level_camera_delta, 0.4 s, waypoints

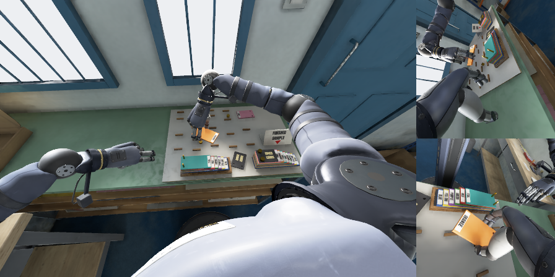R -25 495 381, 2 100 6, -49 6 -87, 52, tips 15 13 124, 24 79 126, 7 80 125, -10 43 56, -22 42 51. L -260 488 238, -5 92 39, -95 8 -30, 72, tips 15 -3 124, 24 -90 125, 6 -90 126, -10 -40 66, -21 -39 60. Base. Head -23 55. Camera 597, 0 82 58, 100 0 0

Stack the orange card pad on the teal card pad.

R457476387495442496485t503537491i498481497m499481495r500500500l501499501 L500500500t500500500i500500500m500500500r500500500l500500500 B500500500
